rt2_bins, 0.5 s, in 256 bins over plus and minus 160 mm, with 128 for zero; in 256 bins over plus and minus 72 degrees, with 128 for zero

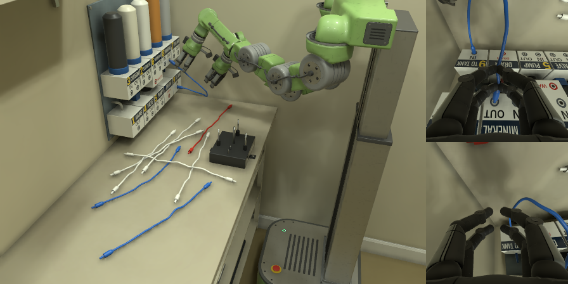R 582 -281 943, 48 -14 -86, 27 96 0, 12, tips 18 -14 147, 18 14 147, -18 14 147, -18 -14 147. L 694 -184 1043, 49 0 -87, 1 100 0, 0, tips 19 5 147, 18 -5 148, -18 -3 146, -18 9 145. Base. Camera 86 1354 1691, 24 -81 -54, -96 -29 1

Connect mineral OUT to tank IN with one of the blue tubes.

0 128 128 128 128 128 128 232 128 128 128 128 128 128 128 128 128 128 128 128 137 127 140 128 128 128 255 128 128 128 128 128 128 128 128 128 128 128 128 128 128 128
